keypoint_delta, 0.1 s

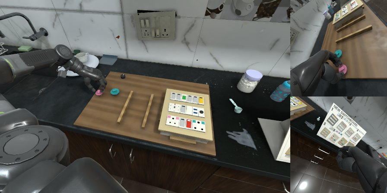R 556 318 -114, 0 100 0, 38 0 92, 0, tips 33 78 95, 28 110 121, 5 40 64, -10 38 59, -22 38 55. L -254 491 535, 0 100 -1, -99 -1 -16, 23, tips 15 -28 124, 23 -66 125, 6 -66 125, -10 -40 66, -22 -39 60. Base. Head 38 44. Camera 540, -1 72 70, 100 2 0

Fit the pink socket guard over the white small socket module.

R500500500t500500500i500500500m500500501r500500500l500500500 L501508500496499501505499502t500500500i500500500m500501500r500500500l500500500 B500500500 E500500
